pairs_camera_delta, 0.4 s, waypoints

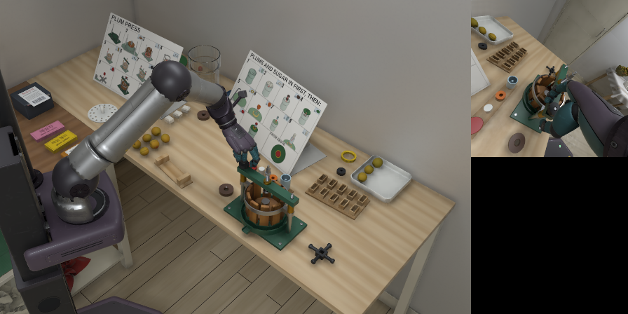R 29 7 1752, 0 70 71, 74 48 -47, 39, tips 15 19 124, 24 70 125, 15 77 125, -10 41 64, -22 39 59. Base. Camera 1391, 1 -73 -68

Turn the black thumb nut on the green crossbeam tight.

position x=-3 y=+13 z=-13 rotation rx=-2.2 ry=-0.7 rz=+0.6 grip=-1 thumb thumb_x=+0 thumb_y=+1 thumb_z=+0 index index_x=-1 index_y=+4 index_z=+1 middle middle_x=-10 middle_y=-4 middle_z=-1 ring ring_x=+0 ring_y=-1 ring_z=+2 little little_x=+0 little_y=+0 little_z=+0 | base forward=-1 left=-1 turn_left=-0.2
